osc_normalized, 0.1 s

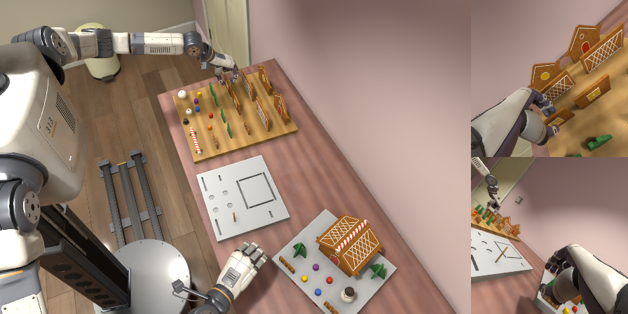R 489 -227 112, 46 49 -74, 52 53 67, 30, tips 15 24 124, 21 69 126, 4 69 125, -12 70 122, -27 72 109. L 542 515 68, 1 0 -100, -99 -10 -1, 23, tips 15 -28 125, 24 -66 126, 7 -66 125, -10 -40 66, -22 -39 59. Base. Camera 463 -589 1070, 4 59 -81, 98 -16 -7

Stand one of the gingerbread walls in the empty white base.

[0.000, 0.000, 0.000, 0.000, 0.000, 0.000, 0.37, 0.000, 0.000, 0.000, 0.000, 0.000, 0.000, 0.000, 0.000, 0.000, 0.000, 0.000, 0.000, 0.000, 0.000, 0.000, 0.000, 0.000, 0.000, 0.000, 0.000, 0.000, 0.56, 0.000, -0.017, 0.000, -0.006, 0.004, 0.000, -0.008, 0.016, 0.000, 0.000, 0.000, 0.000, 0.000, 0.000, 0.000, 0.000, 0.000, 0.000]
